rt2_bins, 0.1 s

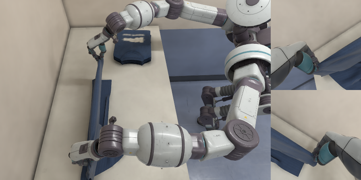R 923 273 227, 3 1 -100, 95 31 3, 0, tips 20 44 153, 30 60 154, 7 61 154. L 735 844 224, 1 1 -100, -95 -31 -2, 0, tips 21 -43 154, 29 -63 155, 6 -63 154. Base. Camera 476 1052 1049, 16 -59 -79, -96 -27 0

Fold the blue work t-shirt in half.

0 123 127 123 128 128 128 255 128 128 128 128 128 128 128 128 128 124 126 123 128 128 128 255 128 128 128 128 128 128 128 128 128 128 128 128
